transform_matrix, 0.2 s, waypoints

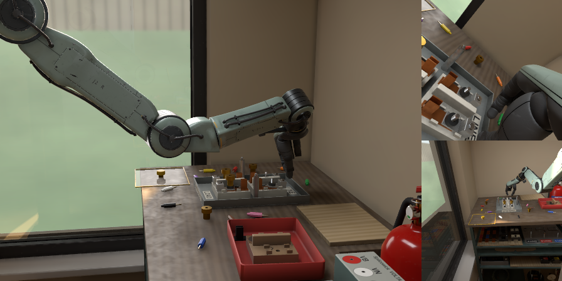R 765 208 83, 18 11 -98, 16 98 14, 13, tips 20 34 149, 20 78 150, 8 53 83, -13 49 76. Base. Camera 219 -1144 500, 22 95 -22, 97 -23 0
matrix: -0.970 0.164 0.180 0.765 0.186 0.977 0.109 0.208 -0.158 0.139 -0.978 0.083; gripper: 0.013; thumb: 0.020 0.034 0.149; index: 0.020 0.078 0.150; middle: 0.008 0.053 0.083; ring: -0.013 0.049 0.076
base: 0.000 0.000 0.000

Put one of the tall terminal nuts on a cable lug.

matrix: -0.970 0.164 0.180 0.765 0.186 0.976 0.110 0.208 -0.157 0.140 -0.978 0.085; gripper: 0.012; index: 0.020 0.079 0.150; middle: 0.008 0.053 0.088; ring: -0.013 0.049 0.079
